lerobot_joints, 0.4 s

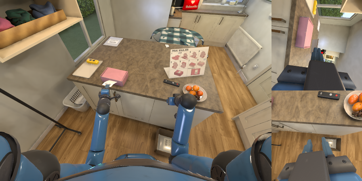R joints 7 1 138 4 -108 -5, 476 -250 1098, 53 0 -85, 0 -100 0, 35. L joints -4 -7 122 -17 -39 101, 594 217 1122, 97 11 -21, 21 -7 97, 0. Torso joints 766. Base. Head 0 52. Camera 105 0 1686, 62 0 -78, 0 -100 0
{"right_j1.pos": 7.2, "right_j2.pos": 1.5, "right_j3.pos": 138.2, "right_j4.pos": 4.0, "right_j5.pos": -107.8, "right_j6.pos": -4.9, "right_grip.pos": 37, "left_j1.pos": -4.5, "left_j2.pos": -6.6, "left_j3.pos": 122.0, "left_j4.pos": -17.2, "left_j5.pos": -38.9, "left_j6.pos": 100.5, "left_grip.pos": 0, "t1.pos": 766.4, "forward.pos": 0.0, "left.pos": 0.0, "turn_left.pos": 0.0, "pan.pos": 0.0, "tilt.pos": 51.5}

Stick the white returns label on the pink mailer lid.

{"right_j1.pos": 6.8, "right_j2.pos": 1.6, "right_j3.pos": 138.1, "right_j4.pos": 3.7, "right_j5.pos": -107.8, "right_j6.pos": -4.7, "right_grip.pos": 37, "left_j1.pos": -4.2, "left_j2.pos": -6.5, "left_j3.pos": 121.8, "left_j4.pos": -16.7, "left_j5.pos": -38.7, "left_j6.pos": 100.2, "left_grip.pos": 0, "t1.pos": 766.4, "forward.pos": 57.5, "left.pos": 36.7, "turn_left.pos": 0.0, "pan.pos": 0.0, "tilt.pos": 51.5}
